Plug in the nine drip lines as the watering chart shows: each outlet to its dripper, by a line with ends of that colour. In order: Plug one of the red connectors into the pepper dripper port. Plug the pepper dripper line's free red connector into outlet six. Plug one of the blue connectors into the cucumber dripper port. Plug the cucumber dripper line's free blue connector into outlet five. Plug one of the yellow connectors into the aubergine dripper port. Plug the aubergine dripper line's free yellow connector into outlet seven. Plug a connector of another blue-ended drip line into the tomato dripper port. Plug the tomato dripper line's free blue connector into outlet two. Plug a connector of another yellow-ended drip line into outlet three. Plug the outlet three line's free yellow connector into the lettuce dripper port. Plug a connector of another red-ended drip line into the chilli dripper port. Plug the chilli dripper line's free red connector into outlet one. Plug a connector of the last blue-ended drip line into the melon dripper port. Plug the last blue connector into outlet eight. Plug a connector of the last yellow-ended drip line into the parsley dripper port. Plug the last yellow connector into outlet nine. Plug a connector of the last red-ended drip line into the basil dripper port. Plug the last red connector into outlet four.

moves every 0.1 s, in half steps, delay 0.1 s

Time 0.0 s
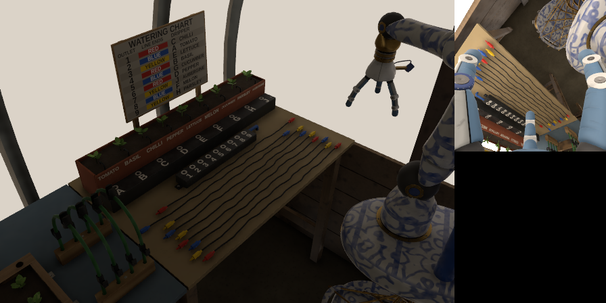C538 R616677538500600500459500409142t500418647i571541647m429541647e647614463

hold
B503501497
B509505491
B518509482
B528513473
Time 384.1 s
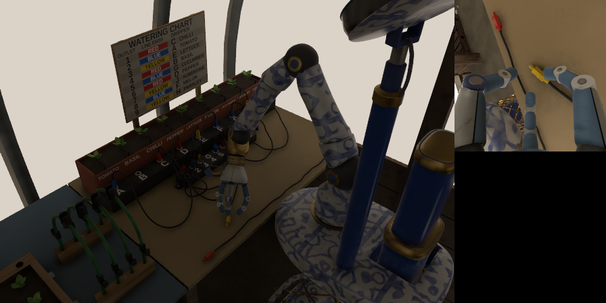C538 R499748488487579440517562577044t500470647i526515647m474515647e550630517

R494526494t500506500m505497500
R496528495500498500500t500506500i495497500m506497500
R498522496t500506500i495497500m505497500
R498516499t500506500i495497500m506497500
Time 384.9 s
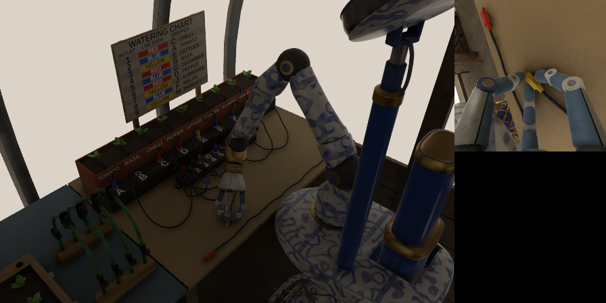C538 R498755487488579440516562577016t500484647i516507646m485506647e545635521

Rt500506500i500502500m501501500
Rt500506496i491497496m509497495
Rt500505496
Rm508497496
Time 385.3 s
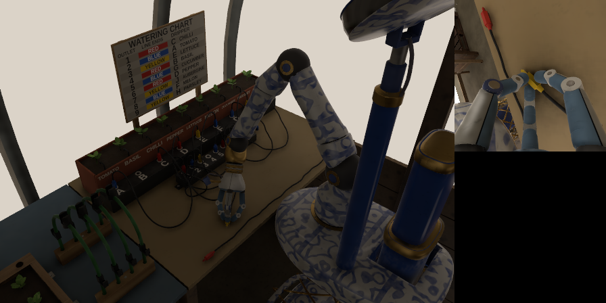C538 R498755486488579440516562577011t500489647i514507646m487506646e545635521

hold
Rt500503499
hold
Rt500504498i491497496m509498497
Rt500503499i492498497m507499498
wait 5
R500492500t500503498m508500497
R501482503502498501500
R505464512507496504500t500502499i495499498m506498498
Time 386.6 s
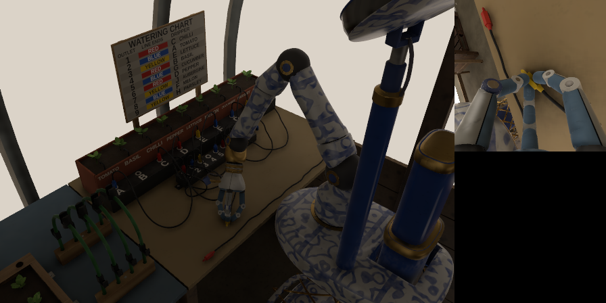C538 R498754487488579440516562577007t500491645i512505645m489505646e546634520

R506448526511494509500t500502499i494498497m506498497
R512434544520488514500t500502499i493498496m507497496
R516424562530484520500t500503499i492497496m508497496
R519422575537482523500t500503498i491497495m509497495
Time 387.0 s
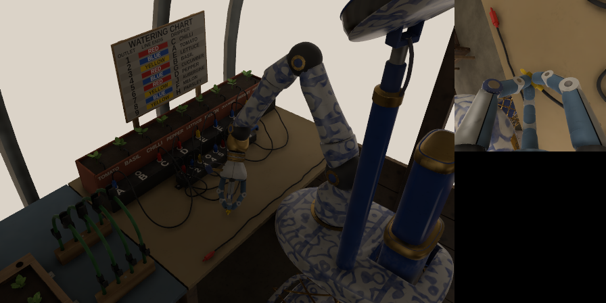C538 R499744493485583447508555583005t500493644i512505645m490504645e554626512

R522428586543482525500t500504498i490496495m511496494
R525440594547486522500i489496494m512496493
R526452600548490520500t500505498i488495494m512495493
R527468607550492517500t500505497i487495493m513495492
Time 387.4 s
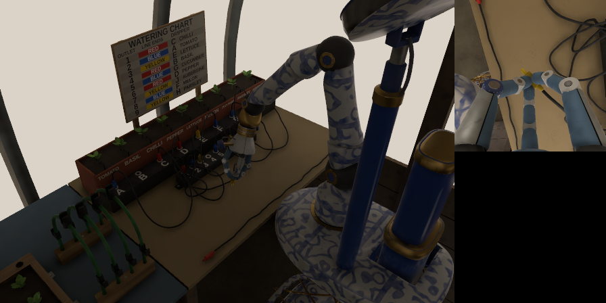C538 R504728512474593473489525596004t500494643i512504645m490504645e569615495

R526478612552494513500t500506497i486494492m514494492
R527484614552498509500t500506496i485494491m516494490
R527486614553498505500t500507496i484493490m517493490
R526488616552498502500i483492490m518492489
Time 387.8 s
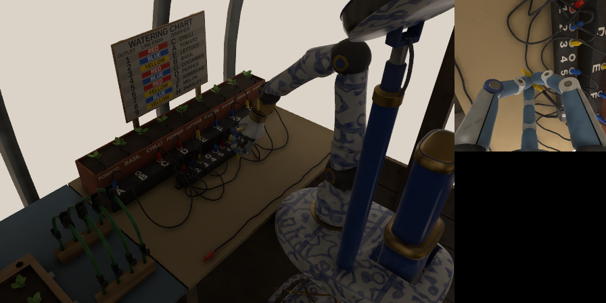C538 R509723538464593508484485598003t500495643i512504645m489504645e575613487

R526488616549498498500t500508495i482492488m518492488
R528488617547494494500i481492488m519492487
R528488617543492492500
R528488617540488490500t500508495
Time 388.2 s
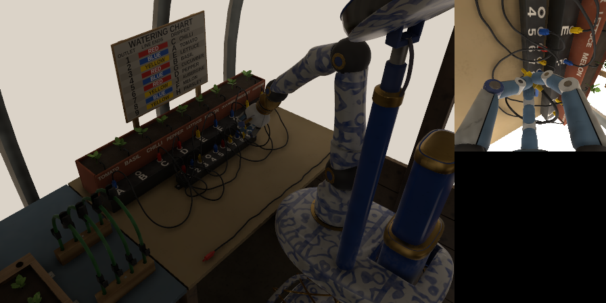C538 R515719564464584539480452585002t500496642i511504645m489503645e575614490

R527492614535482490500
R523504605530476492500
R517518588525472493500
R501538563520468497500
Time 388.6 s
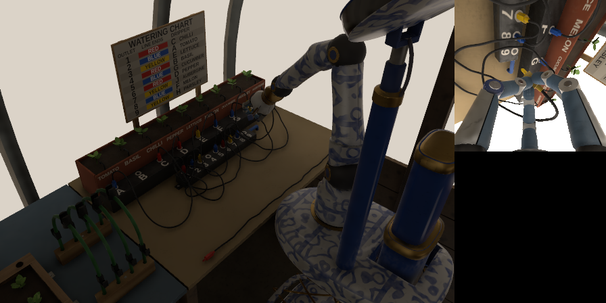C538 R521717589463574555465433566002t500496642i511504645m489503645e577617503

R491556541515466502500
R484568523511468504500
R482574508506468506500e555568589
R481566501501472507500
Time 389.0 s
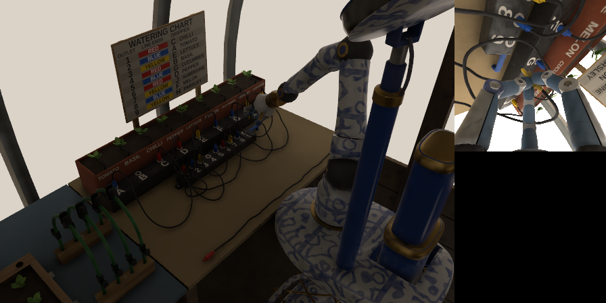C538 R519728600450568553451427547002t500496642i511504645m489503645e589627524

R487552499498478508500
R492534498496484507500
R496520500495490504500
hold
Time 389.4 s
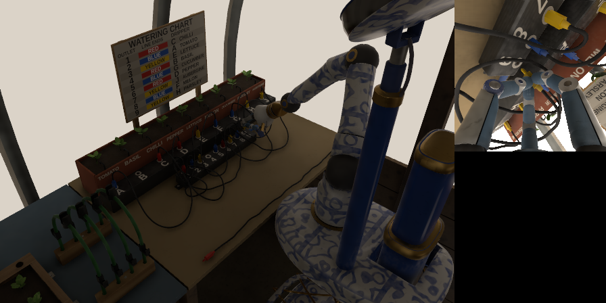C538 R516739599438566543447425539002t500496642i511504645m489503645e601640537

hold
hold
hold
hold
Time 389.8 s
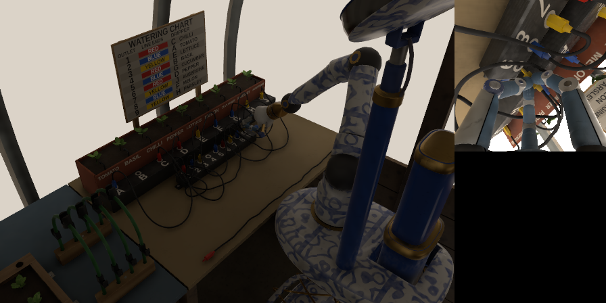C538 R516740599437566541446425538002t500496642i511504645m489503645e603643539

hold
hold
hold
hold
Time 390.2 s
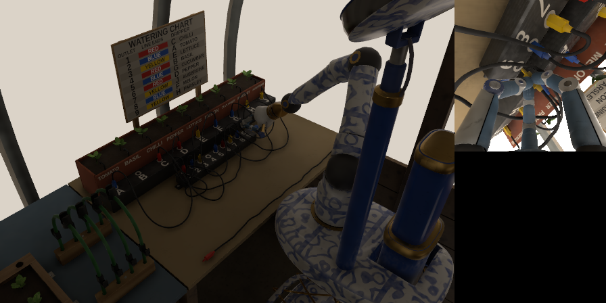C538 R516740599437566541446425539002t500496642i511504645m489503645e603643539

R498502499504498498500
R499504497507498495500
R499508497
R501508498504502498500
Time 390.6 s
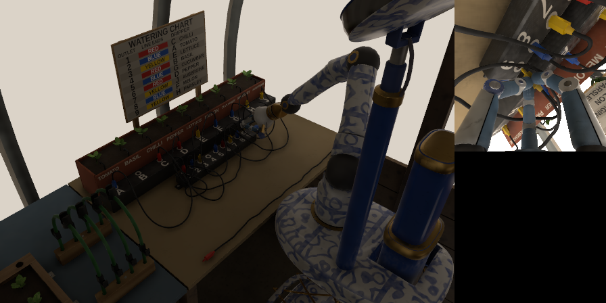C538 R516741599438566542445425536002t500496642i511504645m489503645e601642538

R501510498
R498508499501500498500
hold
R500502500
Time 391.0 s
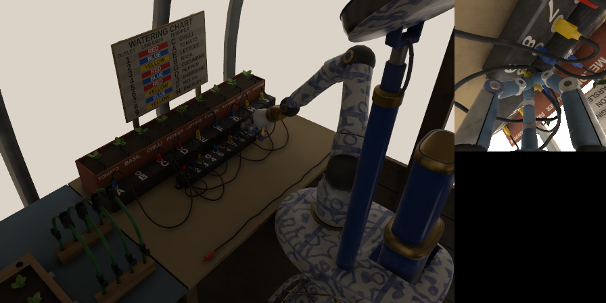C538 R516743599439566544444425535002t500497642i511504645m489503645e598641538

hold
hold
hold
R500506500
R500512500
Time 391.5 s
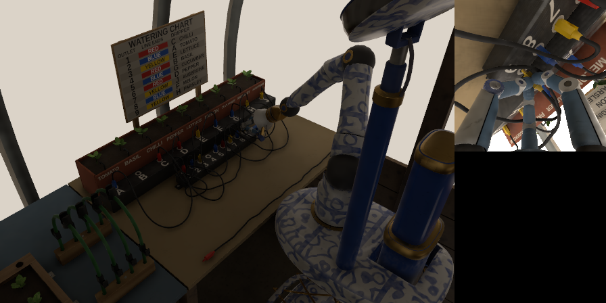C538 R516743599439566544444425535002t500497642i511504645m489503645e598641538

R500514500
R500516500
Rt500506497i481490487m520490486
hold
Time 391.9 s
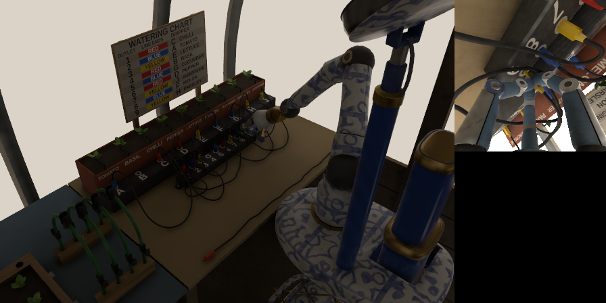C538 R516744599439566544444425535001t500499640i511507645m489505646e597642539

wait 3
Rt500506497i478486485m524488484
R500508500t500508495i476485482m526487481
Rm526486481
R502510501t500509494m527486480
R500510500i475484481
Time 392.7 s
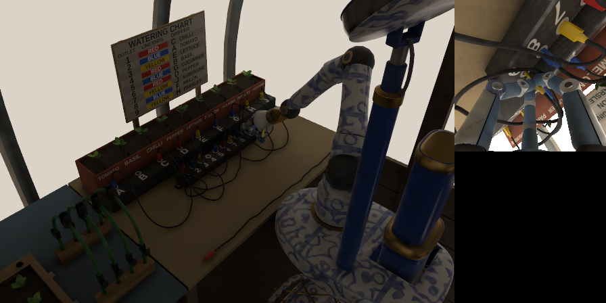C538 R516744599439565544444424534001t500501640i510507645m489505646e598642540

R497510501
hold
R498510499
hold
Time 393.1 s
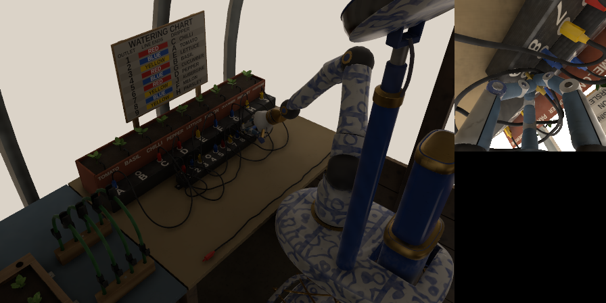C538 R516745599439565544444424534002t500502639i510508646m489504646e597642540

R498510499
hold
hold
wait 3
R498510499503500499500
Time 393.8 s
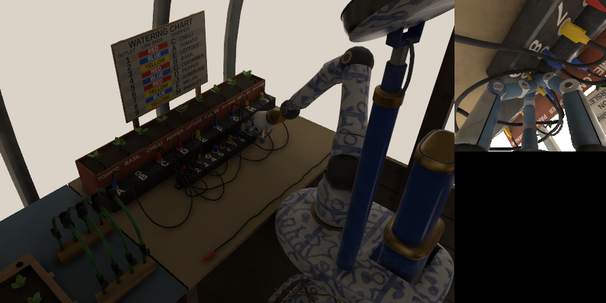C538 R516745599439565545444424534003t500503638i510508646m489504646e597643540

R499510497506500501500
R499510497507500499500
R500510496509500500500
R500508496509500500500
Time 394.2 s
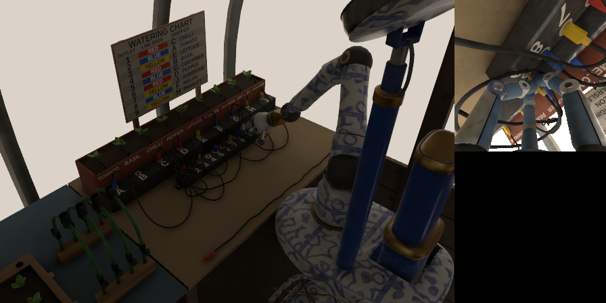C538 R516745599438562548445422531003t500503638i510508645m489504646e596642540

R500508496507500499500
R499508497
R499510497
hold
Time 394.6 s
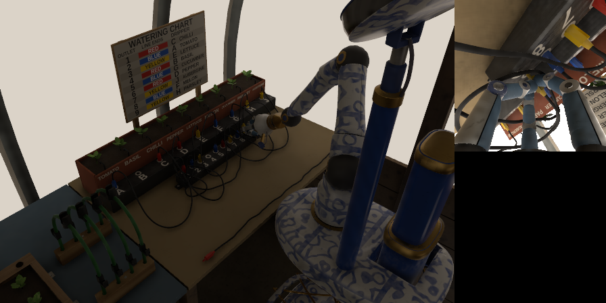C538 R516746599438559552446420526003t500504638i510509645m489504646e594642540

hold
hold
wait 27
R498506499
R498504499
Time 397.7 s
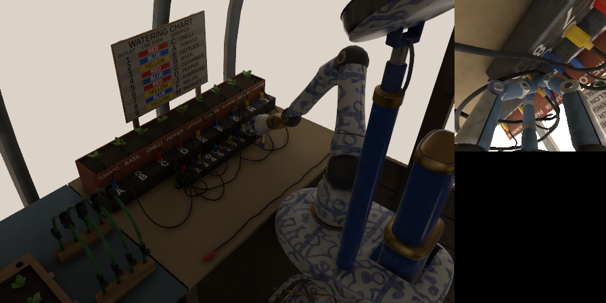C538 R516746599438559552446420526003t500504638i509509645m489503646e594642540

hold
R498504499498498499500
hold
hold
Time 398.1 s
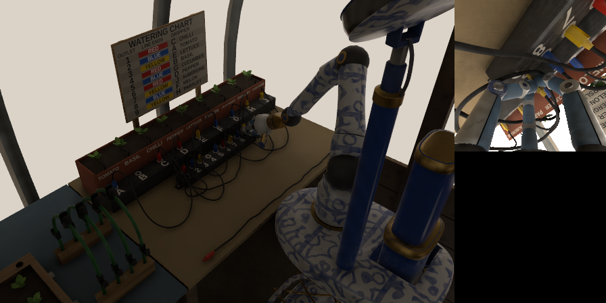C538 R516746599438559551446420526003t500504638i509509645m489503646e594642540

hold
Rt500505497i499496501m503502500
Ri499498501m502501500
hold
Ri497498499m502499499
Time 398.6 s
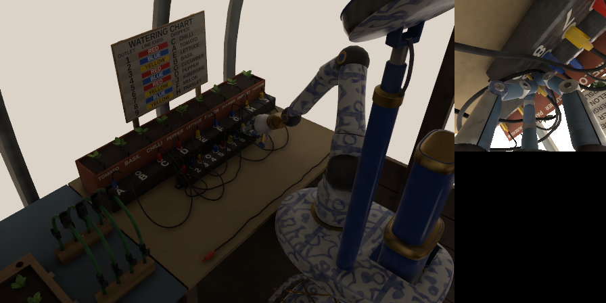C538 R516746598438559551445420526006t500505637i511509647m488505647e594642540

R500500500i498498498m502500499
Ri498498499m502500500
hold
hold
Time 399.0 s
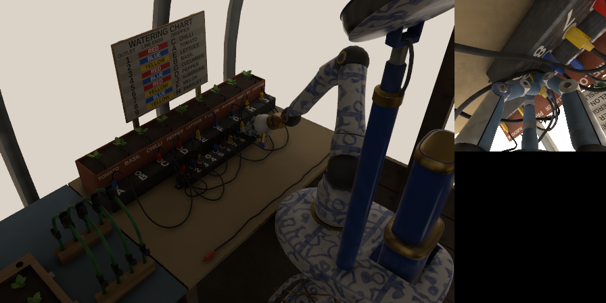C538 R516746598438560551445420526006t500508635i511508647m489505647e594642540

hold
hold
hold
hold
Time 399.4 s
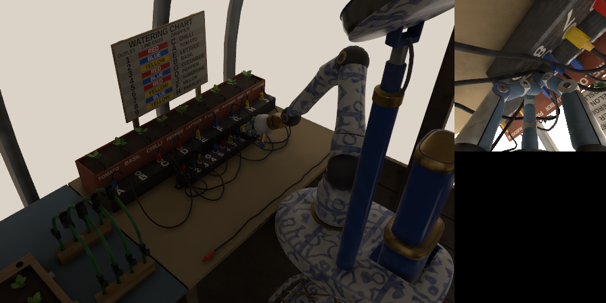C538 R516746598438560551445421526006t500509635i510508647m490505647e594642540

hold
hold
hold
hold
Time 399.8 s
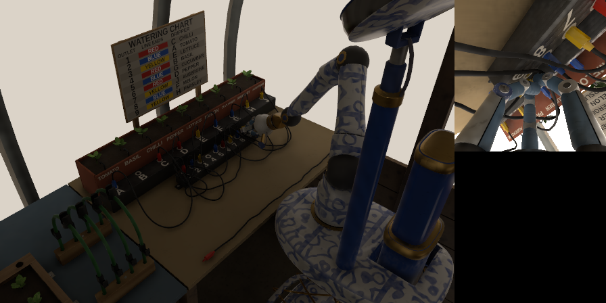C538 R516746598438560551445421526006t500508635i510508647m490505647e594642540

hold
hold
hold
hold
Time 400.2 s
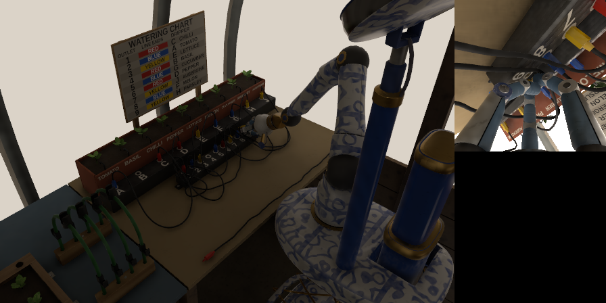C538 R516746598438560551445421526006t500509635i510508647m490505647e594642540

hold
hold
hold
hold
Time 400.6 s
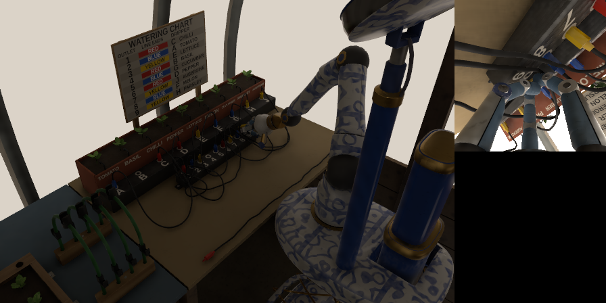C538 R516746598438560551445421526006t500509635i510508647m490505647e594642540

hold
hold
hold
hold
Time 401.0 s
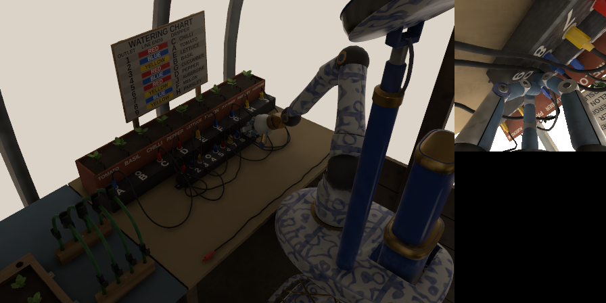C538 R516746598438560551445421526006t500509635i510508647m490505647e594642540

hold
hold
hold
Rt500483511i499498500m501501500
Rt500476512i504501500m496504500
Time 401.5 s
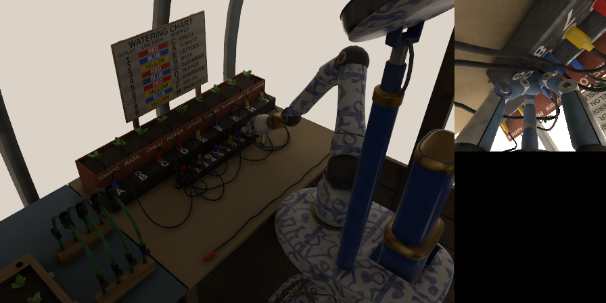C538 R516746598438560551445421526006t500508635i510507647m490505647e594642540

Rt500473510i509504499m491506499
Rt500474506i509506499m492506499
Rt500472505i507504500
Rt500473504
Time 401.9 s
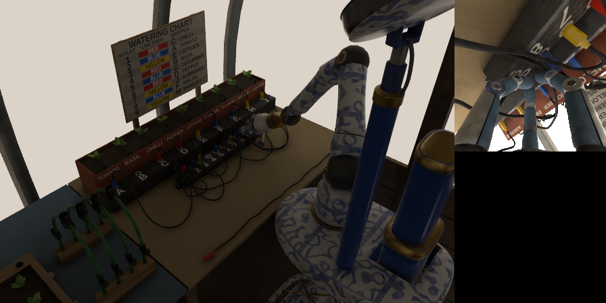C538 R516745599438559551445420526014t500494642i517510646m483509647e594642540

Rt500476502
Rt500479503
R504510498497502501500t500479504
R507504495496502500500t500479506
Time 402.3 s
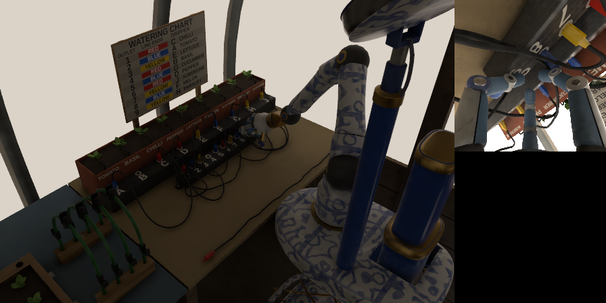C538 R516745599438560551445421526027t500482641i520511647m480511647e593641539

R514494492493502496500t500480506
R519482490489504491500t500481507
R524470498485508487500t500485506
R529460510479510484500t500491504
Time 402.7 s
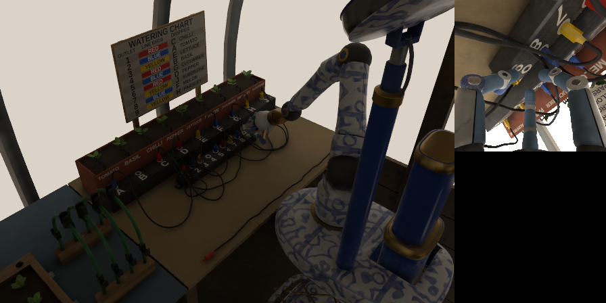C538 R518742597442565549442425532035t500470645i520511647m480511647e594637535

R532454520475510479500t500505501
R535452531472510477500t500514499
R533454535472512477500t500514498
R533456535473512478500t500509498
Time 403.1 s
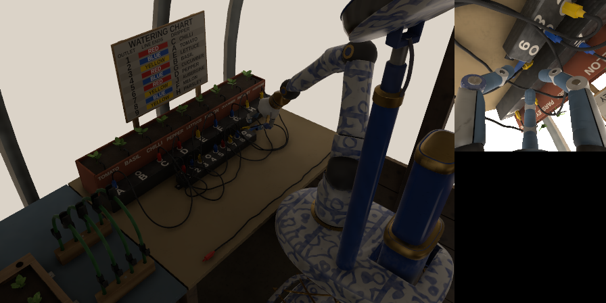C538 R526733601456581539435442549036t500467648i520511647m480511647e595631529

R525462528477510480500t500504499
R519474520484508484500
R510486510492504491500
R504496505
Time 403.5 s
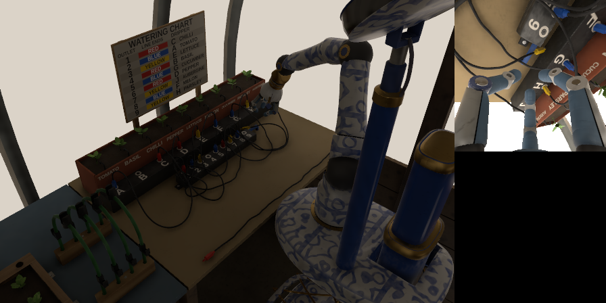C538 R532726607471592527432461562030t500476647i520511647m480511647e591631530

hold
R500500500500500500500
hold
R500500500501496498500t500502499i497498499m503498499
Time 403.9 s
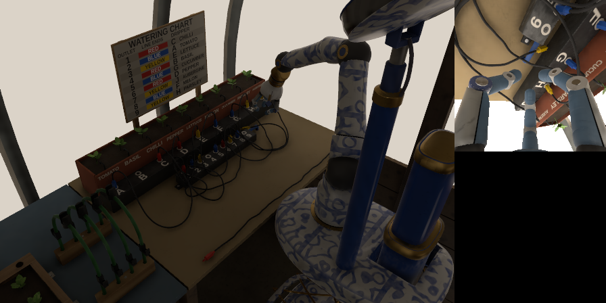C538 R533725607473593526432463563030t500477647i520511647m480511647e591632530

R502502501500488496500t500508497i490495496m510495496
R503502502500474491500t500503499i496498498m504498498
R507502504503458486500t500507498i491495496m509495496
R510504506505446482500t500497502i505502502m495503502
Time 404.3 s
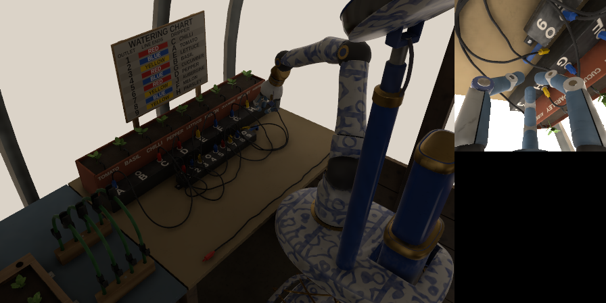C538 R533725607474594522422466552018t500482645i514508644m486508644e591633532

R512506507506436478500
R512506507505428475500
R511506504504426477500
R510508503503428479500i501501501e508530527
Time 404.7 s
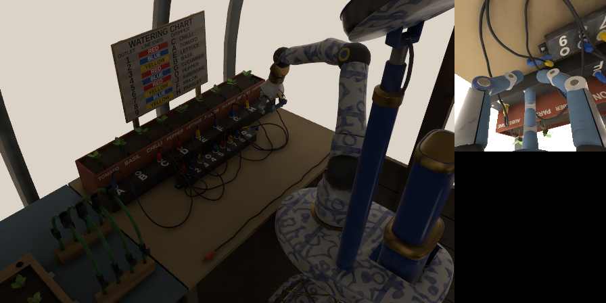C538 R536727609481597514402480504026t500479647i518510646m482510646e593638537

R510512503503426479500
R508518502502426480500
R507522499500426484500
R505522498498424487500
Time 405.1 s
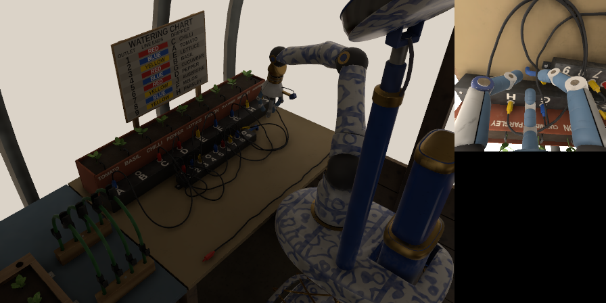C538 R538730609489599508414494450027t500479647i519511647m481511646e594644542

R505524498496424486500
R504522498496430486500
R503520499497438489500
R503516499498452492500e499522513
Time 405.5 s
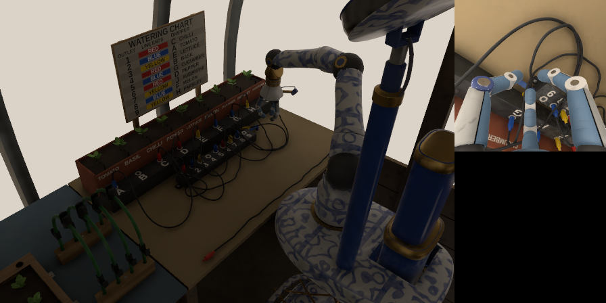C538 R539735608496600501453499412027t500479647i519511647m481511646e593651547

R503510499498466495500e502516508
R501506498499480497500
hold
hold
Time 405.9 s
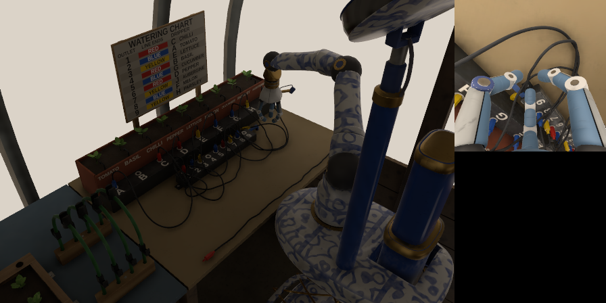C538 R540737608500600499474499403027t500479647i519511647m481511646e593655550

hold
R498504499501494498500
R496510495500486500500
R494518494500480500500
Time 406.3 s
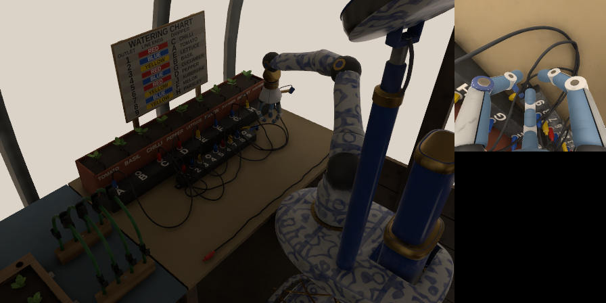C538 R540738608500600500478500402027t500479647i519511647m481511646e593655550

R494522494500478500500
R495524497500484500500
R498524499
R500518500500498500500
